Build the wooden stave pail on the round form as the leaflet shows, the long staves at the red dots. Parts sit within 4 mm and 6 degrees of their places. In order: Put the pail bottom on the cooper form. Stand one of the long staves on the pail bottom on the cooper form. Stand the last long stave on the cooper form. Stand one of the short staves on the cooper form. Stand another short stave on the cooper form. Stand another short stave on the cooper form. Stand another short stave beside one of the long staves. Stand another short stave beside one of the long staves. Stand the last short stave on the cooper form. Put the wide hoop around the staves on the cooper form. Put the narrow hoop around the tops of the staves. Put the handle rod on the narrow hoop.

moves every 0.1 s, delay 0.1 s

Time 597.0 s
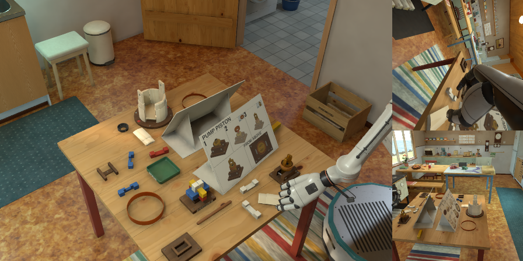C543 R593835513462582544421496439042t521523677i521610678m509562606r486557593l469555585e707720559

B508527486
B508530485
B509534483
B511537480
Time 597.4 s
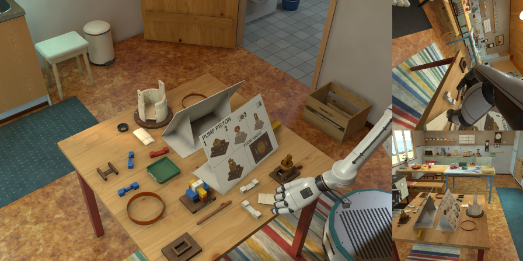C543 R587835508465582546418496443042t521523677i521610678m509562606r486557593l469555585e704720550

B512540479
B513544477
B514547475
B515550473
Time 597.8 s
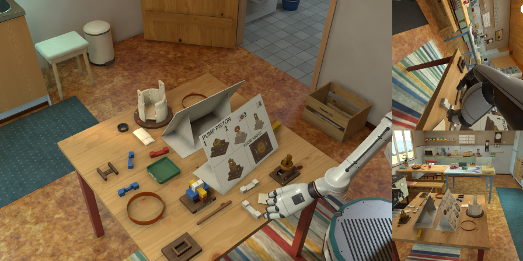C543 R579835502468582548414496449042t521523677i521610678m509562606r486557593l469555585e698720536

B515552473
B516556471
B517558470
B519560468
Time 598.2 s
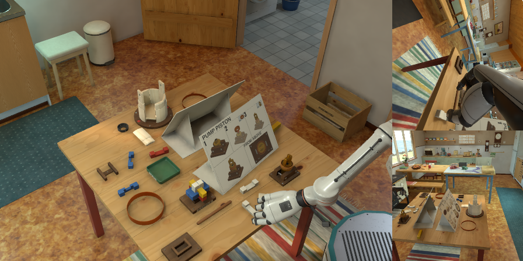C543 R567835495472582550410496457042t521523677i521610678m509562606r486557593l469555585e689720519

B519563467
B519564467
B519566465
B520568464
